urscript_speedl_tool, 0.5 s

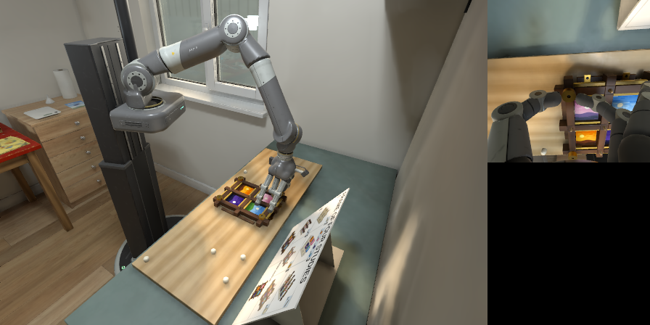R 161 667 814, 0 100 0, -62 0 -78, 23, tips 0 -25 158, 30 125 157, 0 22 160, -30 125 157. Base. Camera 729, 0 54 84, 100 -1 0

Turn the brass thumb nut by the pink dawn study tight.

speedl(in_tool([0.000, 0.001, 0.000, 0.00, -0.01, -2.10]), a=5)
rq_move(215)
set_thumb([0.000, 0.000, 0.000])
set_index([0.000, 0.000, 0.000])
set_middle([0.000, 0.000, 0.000])
set_ring([0.000, 0.000, 0.000])
set_base([0.000, 0.000, 0.000])
